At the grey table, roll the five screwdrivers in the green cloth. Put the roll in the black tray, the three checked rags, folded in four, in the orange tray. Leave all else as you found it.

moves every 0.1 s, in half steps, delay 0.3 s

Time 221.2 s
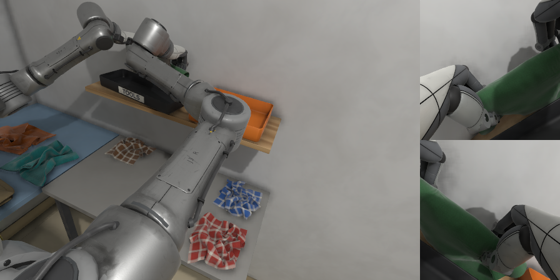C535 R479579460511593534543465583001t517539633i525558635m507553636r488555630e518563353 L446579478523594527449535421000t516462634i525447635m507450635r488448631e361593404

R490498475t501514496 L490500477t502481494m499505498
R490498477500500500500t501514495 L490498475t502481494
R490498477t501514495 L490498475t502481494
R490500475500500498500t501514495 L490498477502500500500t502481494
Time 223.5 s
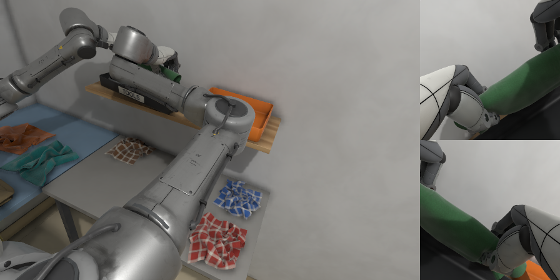C535 R474578451516590540545458578001t517538633i525557635m507552636r488555630e519564352 L441578470527591532447542426000t516462635i525447635m507450635r488448631e353598402

Rt501515495 Lt502481494
R499500492t501515495 L501500494498502502500t502481494
R497504488496500502500t501515495 L497504490496502502500t502481494
R495508486492500505500t501515495 L493508485494500505500t502481494
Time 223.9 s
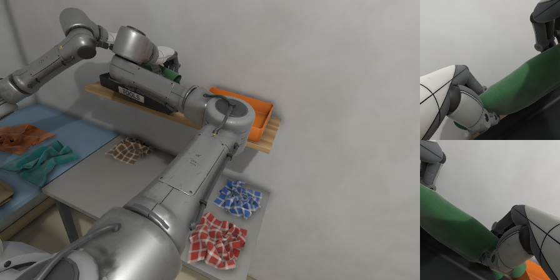C535 R474578451516590540545458578000t517538634i525558635m507552636r488555630e519564352 L441578470527591532447542426000t516462635i525447635m507450635r488448631e353598402

R492512481489500507500t501515495 L492512479489500507500t502481494
R492514479487500507500t501515495 L494512479487500509500t502481494
R494516481485500509500t501515495 L494514481485500509500t502481494
R493518485483500511500t501515495 L493518483483500511500t502481494
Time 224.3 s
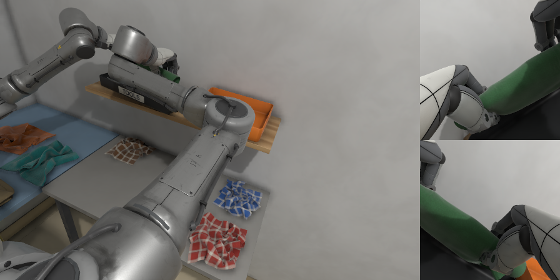C535 R473580448513593535547463580001t517538634i525557635m507552636r488555630e519565352 L440581468525593528446537424000t516462635i525447635m507450635r488448631e352597402

R493520485481500510500t501515495 L495520486483500513500t502481494
R495520488483500511500t501515495 L495518488483502511500t502481494
R497518490485498509500t501515495 L497516490483502511500t502481494
R499516490487498509500t501515495 L497514490485500509500t502481494
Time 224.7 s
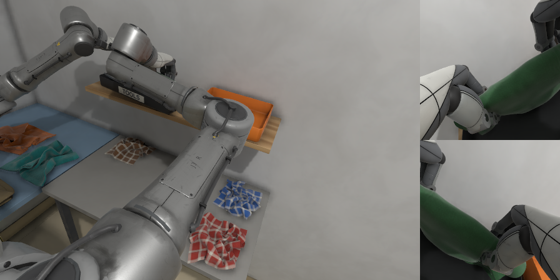C535 R471585445507597524549476584000t517538634i525558635m507552636r488555630e519566352 L438585465518597517444524421000t516462635i525447635m507450635r488448631e352595403

R499514490487500507500t501515495 L499514490489500509500t502481494
R499514492487500507500t501515495 L499514492489500507500t502481494
R499512492489500507500t501515495e496498502 L499512494489500507500t502481494
R499510494492500505500t501515495 L499510492492500505500t502481494
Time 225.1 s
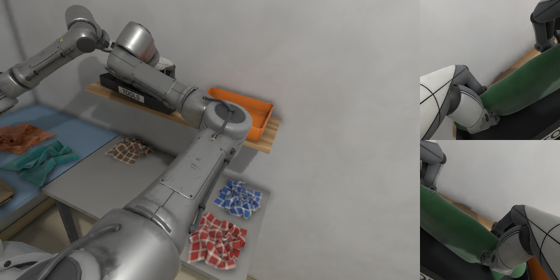C535 R470589443500599514550487586000t517538634i525558635m507552636r488555630e518568353 L437589463512599507443512419000t516462635i525447635m507450635r488448631e353593403

R501508494494500503500t501515495 L501508492494500505500t502481494
R501504494t501515495 Lt502481494
Rt501515495 Lt502481494
Rt501515495 Lt502481494
